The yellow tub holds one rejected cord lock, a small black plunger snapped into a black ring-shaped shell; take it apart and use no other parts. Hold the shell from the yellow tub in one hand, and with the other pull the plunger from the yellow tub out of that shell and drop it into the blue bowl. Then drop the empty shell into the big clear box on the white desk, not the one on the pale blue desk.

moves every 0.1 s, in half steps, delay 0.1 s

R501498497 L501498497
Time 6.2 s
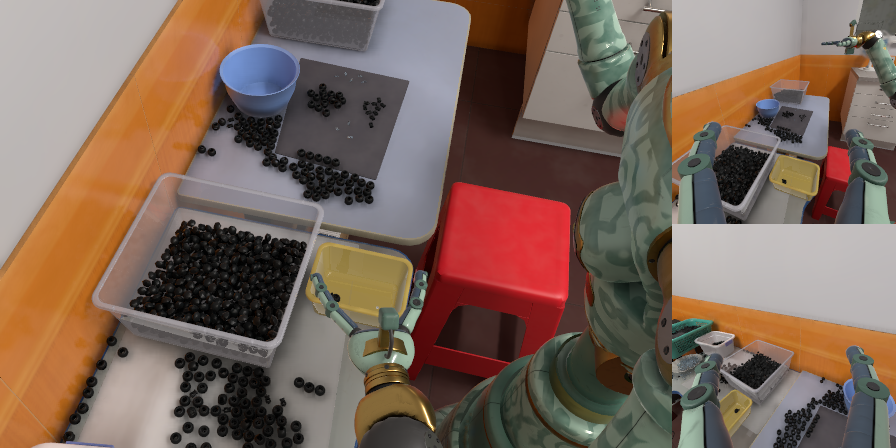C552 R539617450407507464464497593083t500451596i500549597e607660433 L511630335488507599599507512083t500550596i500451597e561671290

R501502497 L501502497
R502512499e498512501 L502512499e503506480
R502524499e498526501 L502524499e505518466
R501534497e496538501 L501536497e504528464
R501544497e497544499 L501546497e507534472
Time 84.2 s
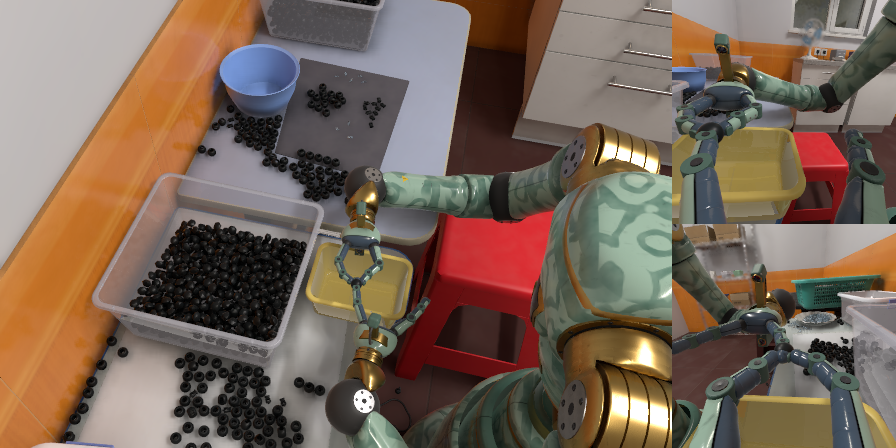C552 R511694377493500400400500507000t500499592i500503593e576707428 L522694370529500596596500471083t500550597i500452598e552710285

Rt500514491i500473478
Rt500494506i500500503
Ri500499502 L502500499i500499500
Rt500497504i500497501 Li500499499
Rt500502501i500496499 Li500499499
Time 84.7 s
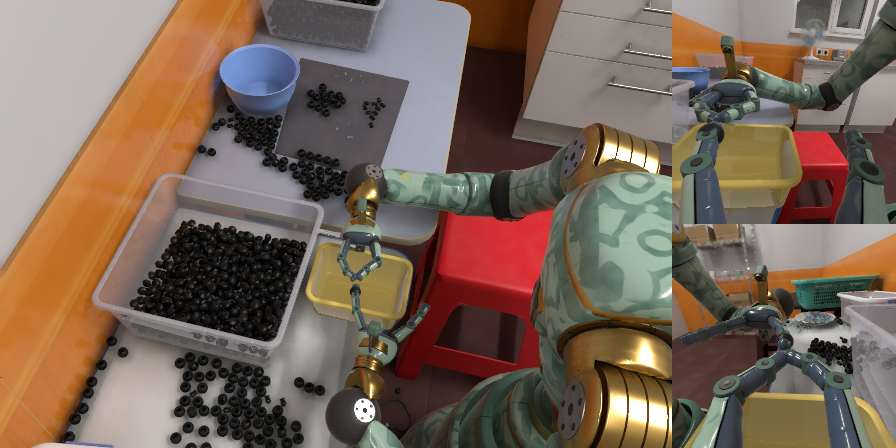C552 R511694378493500400400500507000t500496595i500505597e576707429 L522693368528500596596500472083t500550597i500451597e553710283

Rt500510495i500483490
Rt500520487i500471477
Rt500522483i500468471
R501498502t500519486i500471476
R501496508t500508493i500483487
R503494512t500494500i500501498
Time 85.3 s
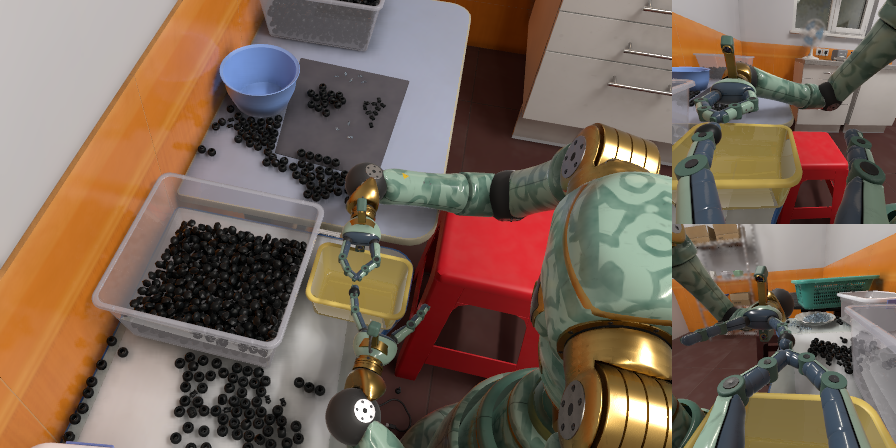C552 R511693378493500400400500507000t500499595i500503597e576707429 L522693368528500596596500472083t500550597i500450596e553710283

R504494514t500486502i500510500
R502494510i500511502 Li500500501
R502496506
Ri500504500
R502500499
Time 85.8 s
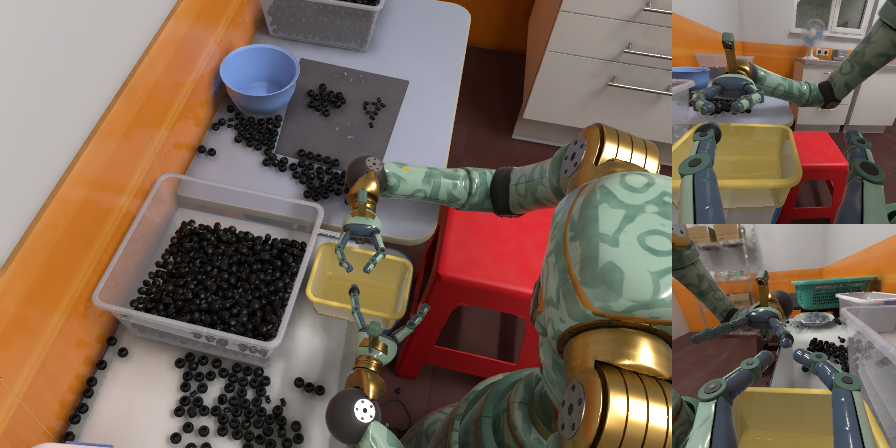C552 R512692381493500400400500507016t500486596i500513597e576706430 L522693368528500596596500472083t500550597i500450597e553710283

Rt500501500 Li500501500
Rt500500501
Rt500493503i500508503
Rt500480504i500520504
Rt500472501i500530501
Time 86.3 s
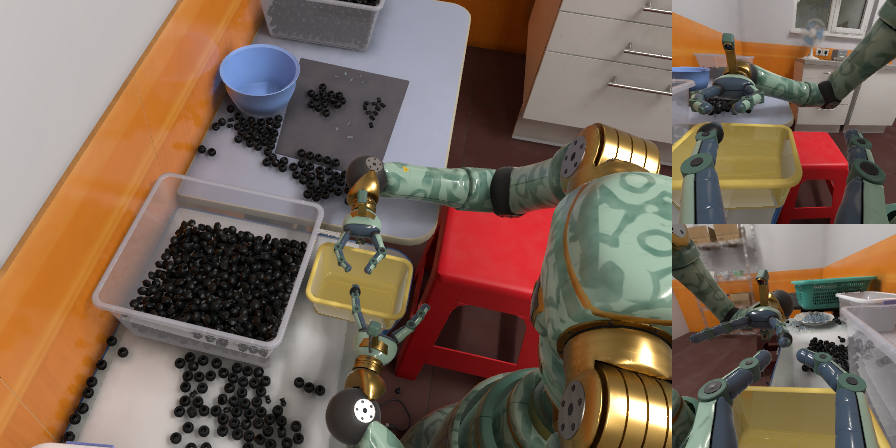C552 R512693381493500400400500507020t500484597i500515597e576706430 L522693368528500596596500472083t500550597i500451597e553710283

Rt500474498i500528497
Rt500482496
hold
hold
hold
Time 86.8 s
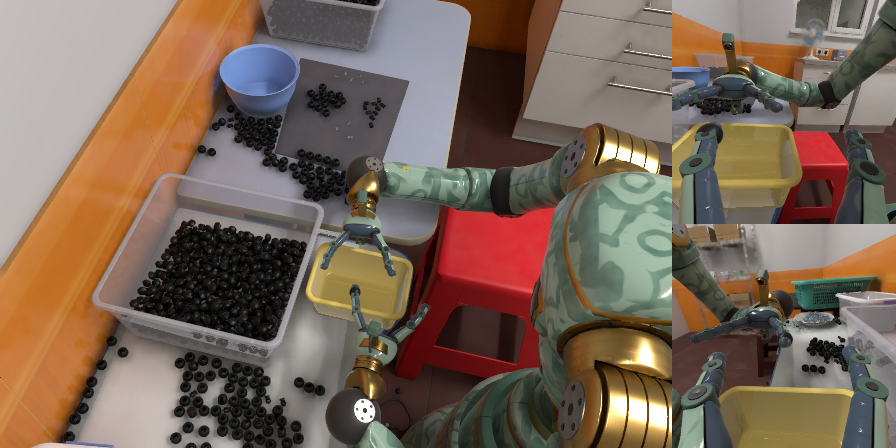C552 R512693381493500400400500507083t500451597i500548597e576706430 L522693368528500596596500472083t500550597i500451597e553710283

hold
Le480482478
Li500500499e464466461
Le460460458
Rt500502500i500498500 Lt500499500e463462466
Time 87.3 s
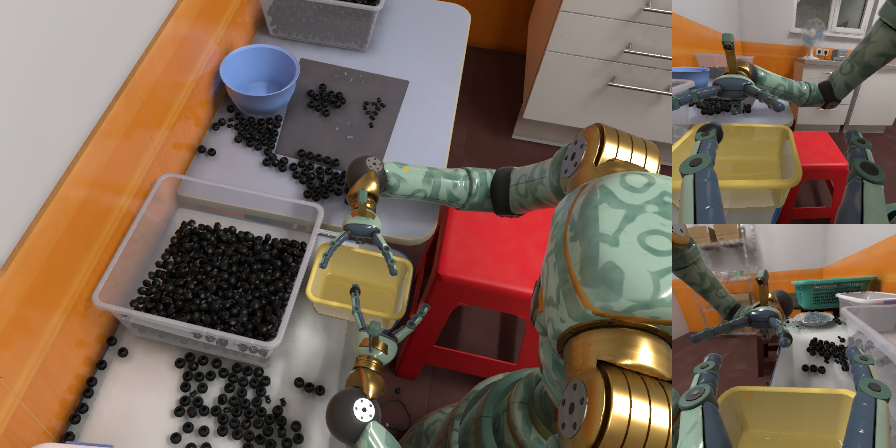C552 R512693381493500400400500507083t500450596i500549597e576706430 L522693368528500596596500472083t500550597i500451597e549706279

R504498500501506497500t500510498i500488495 L498498501499494492500t500495500i500499500e474472476
R505496502502512495500t500513496i500488495 L497496503496488480500
R506496504501516493500t500512493i500488491 L496496506495486474500t500496500
R506498504501516491500t500509491i500489490 L494498507494484470500t500496500
R506498504501516491500t500512492i500489493 L493498505495482469500
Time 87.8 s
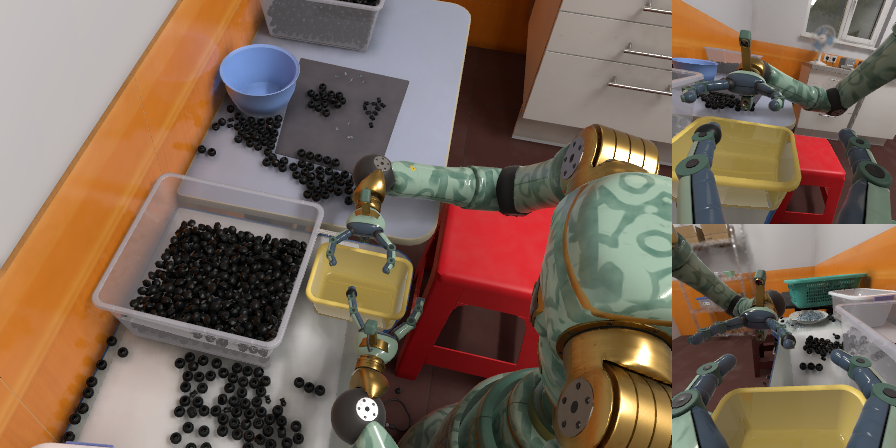C552 R512692381485501401401503515062t500463593i500535592e579706431 L521693369521499598597488479083t500545597i500450596e544700273

R506496504502516490500t500511495i500489496 L495496504495482469500t500497499
R506496504502518490500i500490499 L496498506495484469500
R506496504501518493500t500512499i500488500 L494498507498484470500t500498499
R506498504501516493500t500513498i500497499 L494498507500482470500t500498500
R506498504501516491500t500506500i500502500 L494496507500482470500t500501501i500505502
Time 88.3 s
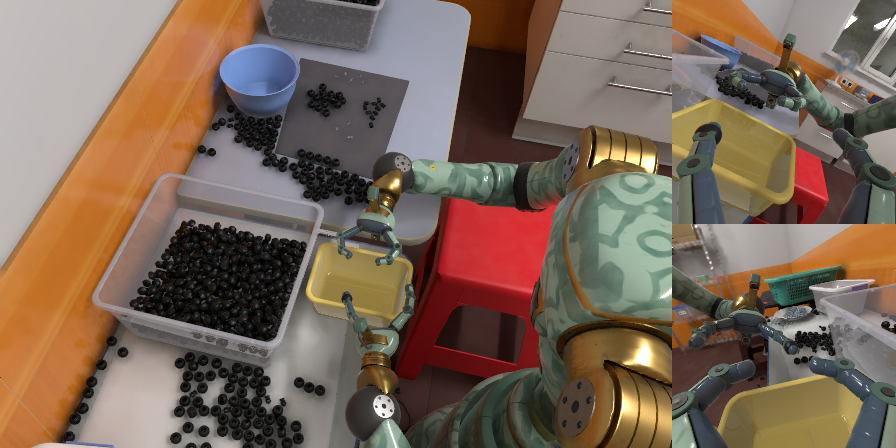C552 R513692382470505405405511530030t500478585i500519585e586706433 L519693370505499600591460495079t500540596i500450596e544698271

R506496504502516490500i500496500 L494498507500484470500t500493502i500518504
R506496504502516490500i500495500 L494498507500484470500t500482501i500534503
R506498504501516491500t500501500 L496496506502484469500t500472498i500546496
R506496504501516493500 L496496506504484468500t500478497i500537494
R506496504501518493500t500506497i500490495 L494496507504484470500t500489497i500522494
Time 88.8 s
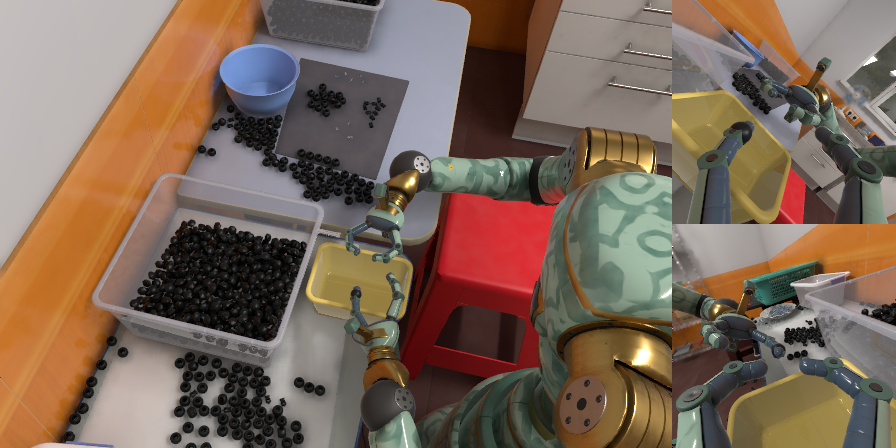C552 R514692384457509410412519544019t500485585i500514585e592704435 L517692372489499599576435508031t500523597i500481600e536691268

R506498504502518490500t500500499i500498499 L493500505504482470500t500498500i500506499
R506496504502516490500t500504498i500491496 L496500506506482469500t500501501i500498502
R506496504501516491500t500499501i500504502 L494498507506482469500
R506496504501516491500i500504502 L494498507507484471500i500498501
R505498502501516491500 L496498506509484470500i500500499
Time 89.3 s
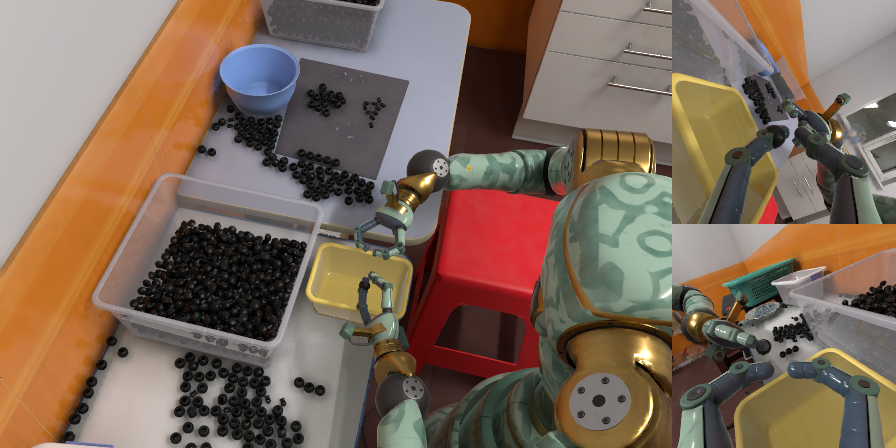C552 R514691385446514417421524556008t500489583i500507582e597701438 L515692374475499597555418513003t500513596i500499597e527682270

R505498502503516492500 L496498506512484471500i500501499
R506496504503518492500 L494496507512482471500
R506496504501518491500 L494496507512482471500
R506498504501516491500 L494498507512484473500i500500501
R504498500503516492500 L494498507514484472500
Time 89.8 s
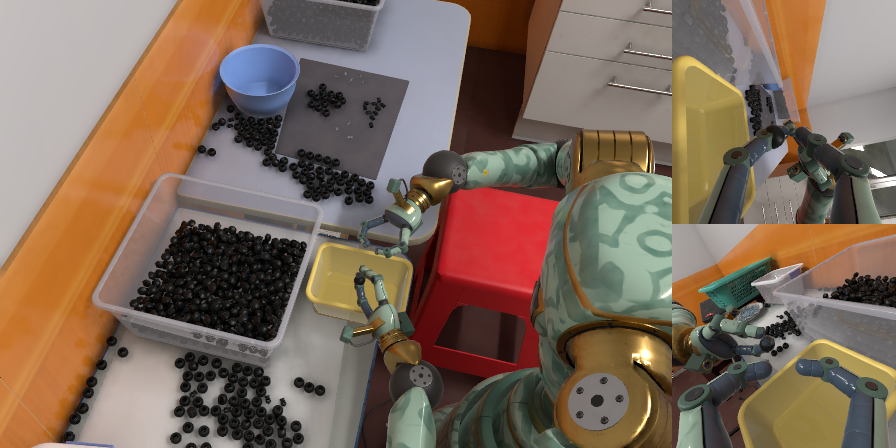C552 R515691386434521428434530569014t500487584i500512584e601698440 L512692376458499591526404511003t500513596i500499597e527686274

R501498497503514492500 L494498507514482472500
R496500495499510494500e492510491 L494496507515482474500i500501499
R492502492500506496500 L494496507518484475500
R492502491 L494498507518484475500
R493502490 L494498507518482475500i500499500e506522524
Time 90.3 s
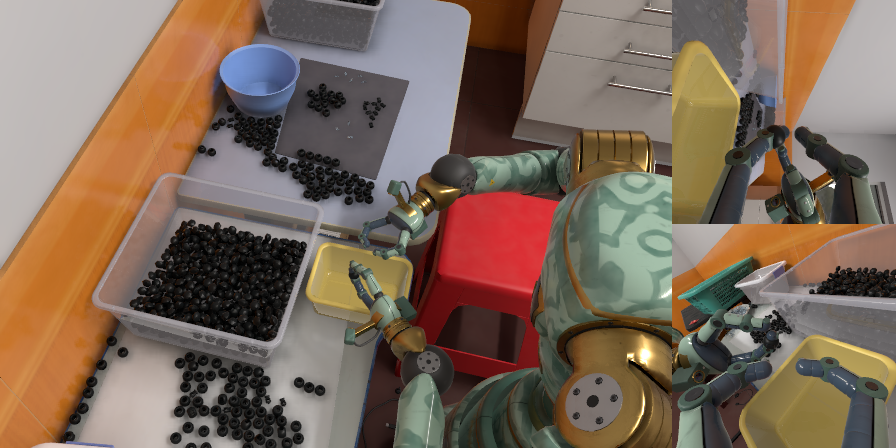C552 R515691386428526436444533576014t500487584i500512584e600701438 L510692378445499583500400499003t500513596i500499597e529692279

R494502492 L494498507518484475500e504520524
R494500492 L495498504517486478500i500499501
R496500495 L497498503512490486500
hold
Li500501500
